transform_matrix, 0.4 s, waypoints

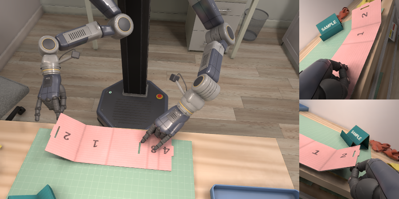R 528 -175 36, 25 29 -92, 96 0 26, 0, tips 26 81 92, 20 107 124, 5 40 64, -10 38 59, -38 124 85. L 571 166 7, 1 -21 -98, -69 70 -16, 0, tips 25 -81 92, 22 -111 122, 5 -41 64, -10 -37 59, -28 -103 103. Base. Camera 986 139 675, -65 -2 -76, -8 100 4
right matrix: -0.074 0.965 0.252 0.528 0.957 -0.003 0.291 -0.175 0.282 0.263 -0.923 0.036; gripper: 0.000; thumb: 0.026 0.081 0.092; index: 0.020 0.107 0.124; middle: 0.005 0.040 0.064; ring: -0.010 0.038 0.059; little: -0.038 0.124 0.085
left matrix: -0.719 -0.694 0.015 0.571 -0.681 0.701 -0.214 0.166 0.139 -0.164 -0.977 0.007; gripper: 0.000; thumb: 0.025 -0.081 0.092; index: 0.022 -0.111 0.122; middle: 0.005 -0.041 0.064; ring: -0.010 -0.037 0.059; little: -0.028 -0.103 0.103
base: 0.000 0.000 0.000

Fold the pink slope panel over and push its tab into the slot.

right matrix: -0.078 0.965 0.249 0.529 0.956 0.002 0.292 -0.123 0.281 0.261 -0.923 0.087; thumb: 0.026 0.082 0.091; index: 0.021 0.106 0.124; middle: 0.005 0.040 0.063
left matrix: -0.718 -0.697 -0.002 0.570 -0.683 0.704 -0.198 0.167 0.139 -0.140 -0.980 0.000; thumb: 0.025 -0.082 0.091; index: 0.021 -0.106 0.124; little: -0.028 -0.104 0.102
